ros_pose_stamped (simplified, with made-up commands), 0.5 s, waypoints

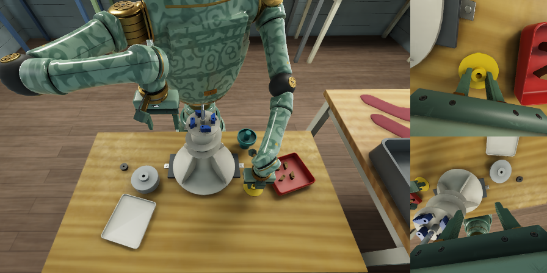R 347 -234 337, -1 0 -100, -34 -94 1, 67. L 527 48 19, 0 1 -100, 36 93 1, 28. Base. Camera 743 -247 794, -55 20 -81, 36 93 -1
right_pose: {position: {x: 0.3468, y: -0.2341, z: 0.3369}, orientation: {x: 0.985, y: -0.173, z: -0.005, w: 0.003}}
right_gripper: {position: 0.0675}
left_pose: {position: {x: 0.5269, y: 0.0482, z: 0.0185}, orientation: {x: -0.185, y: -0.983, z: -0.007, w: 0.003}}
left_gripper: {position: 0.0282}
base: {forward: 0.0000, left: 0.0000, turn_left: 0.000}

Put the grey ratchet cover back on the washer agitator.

right_pose: {position: {x: 0.3348, y: -0.3313, z: 0.1691}, orientation: {x: 0.985, y: -0.173, z: -0.004, w: 0.005}}
left_gripper: {position: 0.0000}
base: {forward: -0.0001, left: 0.0000, turn_left: 0.000}
